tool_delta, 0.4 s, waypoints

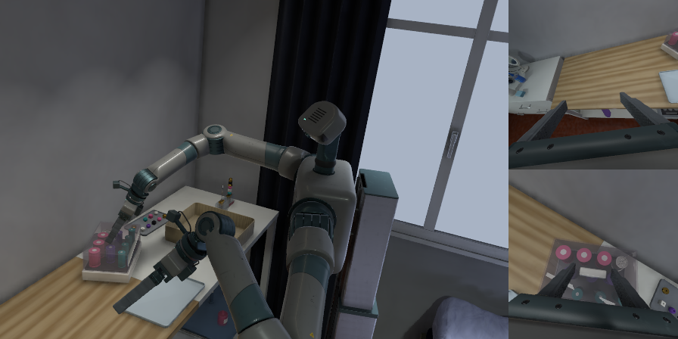R -448 918 1541, -47 88 -1, -3 0 100, 85. L -210 689 891, -68 73 -2, 21 22 95, 128. Base. Camera 1059, 4 36 93, 99 -10 0

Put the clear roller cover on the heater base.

R515500452500500500505 L500500500500500500500 B500500500
